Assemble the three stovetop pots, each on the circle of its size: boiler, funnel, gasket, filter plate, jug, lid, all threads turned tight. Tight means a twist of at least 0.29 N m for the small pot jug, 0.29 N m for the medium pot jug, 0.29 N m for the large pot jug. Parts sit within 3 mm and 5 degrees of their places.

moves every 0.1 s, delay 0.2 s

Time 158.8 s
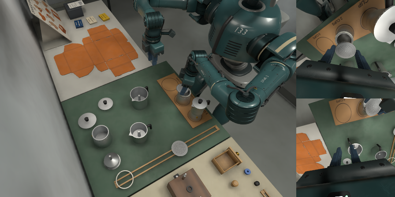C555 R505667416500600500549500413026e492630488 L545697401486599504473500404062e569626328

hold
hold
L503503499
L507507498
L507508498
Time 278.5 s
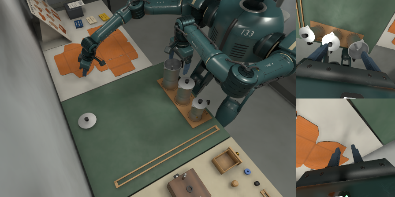C555 R410710428466594502494500400035e483637476 L536668408500600500445500583103e575617343

B500500568
B500500561
B500500550
B500500539
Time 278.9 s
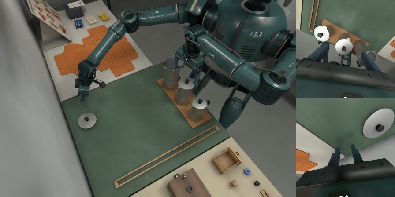C555 R416710388466594495514500401035e478637449 L544668394499600500429499570103e595617338

B500500525
R500500501500500500500 B500500512
hold
hold
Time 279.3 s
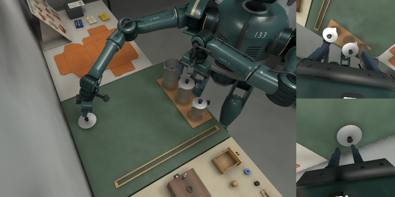C555 R421710372467594492523500403035e477637438 L548668389499600500423499564103e603617338

hold
hold
R504500490500498500500 L505494496500484500467
R507500481500497500500 L510488492500466500500
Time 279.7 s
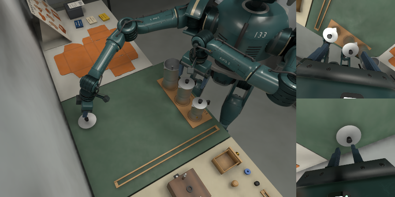C555 R421710372467594492522500403035e477637438 L548668389500600500423500564103e603617338

R506500485 L515488487500456500500
L519491484500451499500e522487488
L521494483500449499500e525486488
L521496482500449500500e527488488
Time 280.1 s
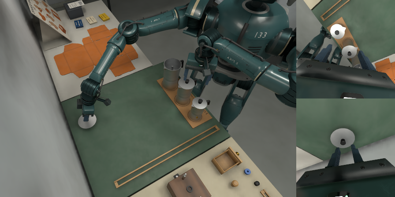C555 R423710367467594492525500403035e478638434 L554663383500600500400500508073e610612334

L522497481500449500500e528491488
L521497482501449499500e528490490
L522498482501448499500
L522499482500449499500
